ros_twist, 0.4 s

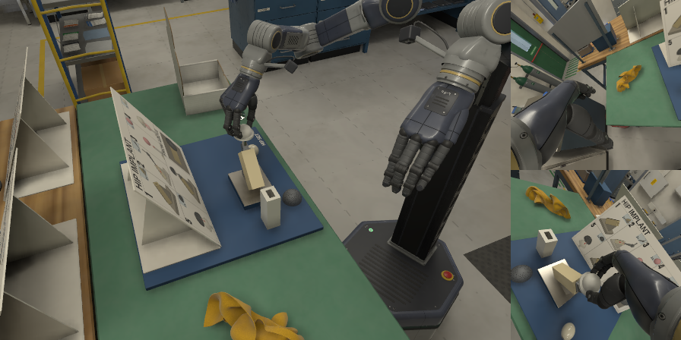R 537 -361 194, 1 0 -100, 100 8 1, 32, tips 15 22 124, 24 70 125, 6 69 125, -10 43 56, -22 42 51. L 585 85 365, 0 0 -100, -100 0 0, 96, tips 15 12 123, 21 -106 124, 4 -106 125, -13 -107 122, -28 -104 102. Base. Camera 1101 237 797, -52 -52 -67, -68 73 -3

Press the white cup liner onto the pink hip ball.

right_twist: {linear: {x: 0.002, y: -0.002, z: 0.021}, angular: {x: 0.00, y: 0.00, z: 0.00}}
right_gripper: {position: 0.036}
right_thumb: {thumb_x: -0.008, thumb_y: -0.082, thumb_z: 0.022}
right_index: {index_x: 0.004, index_y: 0.040, index_z: 0.007}
right_middle: {middle_x: 0.001, middle_y: 0.033, middle_z: 0.010}
right_ring: {ring_x: 0.000, ring_y: 0.000, ring_z: 0.000}
right_little: {little_x: 0.000, little_y: 0.000, little_z: 0.000}
left_twist: {linear: {x: 0.002, y: -0.003, z: -0.001}, angular: {x: 0.00, y: 0.00, z: 0.00}}
left_gripper: {position: 0.096}
left_thumb: {thumb_x: 0.000, thumb_y: 0.000, thumb_z: 0.000}
left_index: {index_x: 0.000, index_y: 0.000, index_z: 0.000}
left_middle: {middle_x: 0.000, middle_y: 0.000, middle_z: 0.000}
left_ring: {ring_x: 0.000, ring_y: 0.000, ring_z: 0.000}
left_little: {little_x: 0.000, little_y: 0.000, little_z: 0.000}
cmd_vel: {linear: {x: 0.000, y: 0.000}, angular: {z: 0.000}}
